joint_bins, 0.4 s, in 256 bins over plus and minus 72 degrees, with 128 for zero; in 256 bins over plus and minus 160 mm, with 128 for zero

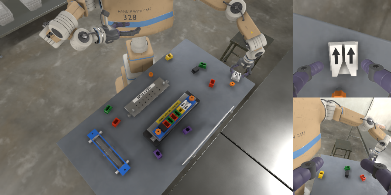R joints 93 33 -48 80 -84 59 127, 337 -87 497, -42 87 -27, 84 48 23, 55, tips 0 -36 146, 0 35 147. L joints 88 46 -129 39 -61 28 -38, 411 579 44, -3 2 -100, 64 77 0, 56, tips 0 37 146, 0 -36 147. Torso joints 582. Base. Camera 989 -179 1062, -47 11 -88, 23 97 0

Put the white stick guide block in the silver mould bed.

128 128 128 128 128 128 128 112 128 128 128 128 128 128 121 124 125 119 133 134 128 80 128 121 128 128 136 127 128 128 128 128
